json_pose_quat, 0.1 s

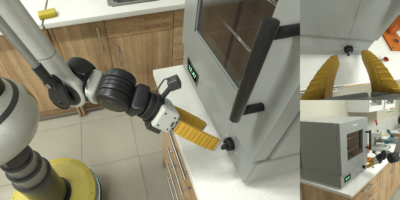R 269 -646 979, 38 -72 -58, -66 -65 38, 61. Camera -73 -712 1465, 56 39 -73, 53 -84 -4
{"arm": {"position": [0.269, -0.646, 0.979], "rotation": [0.322, 0.849, -0.263, 0.326], "gripper": 0.061}}

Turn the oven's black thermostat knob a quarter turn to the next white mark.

{"arm": {"position": [0.273, -0.655, 0.969], "gripper": 0.060}}
